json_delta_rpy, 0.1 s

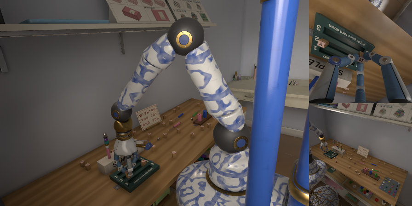R 385 184 68, 3 2 -100, -1 100 2, 15, tips 0 -13 145, 15 7 146, -14 7 146. Base. Camera -132 547 546, 65 -69 -32, -74 -66 -9

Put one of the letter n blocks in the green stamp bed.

{"arm": {"grip": 0.00}}
